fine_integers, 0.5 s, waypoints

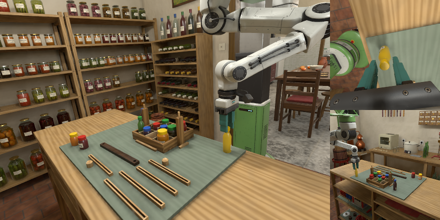R 503 151 125, 0 0 -100, 100 -1 0, 37. Base. Camera 1138 503 430, -63 -72 -29, -73 68 -9
50335,15142,12457,-22294,-22132,-12,3698,0,0,0

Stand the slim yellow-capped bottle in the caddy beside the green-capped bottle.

50344,15152,12449,-22290,-22132,-22,0,7,4,0
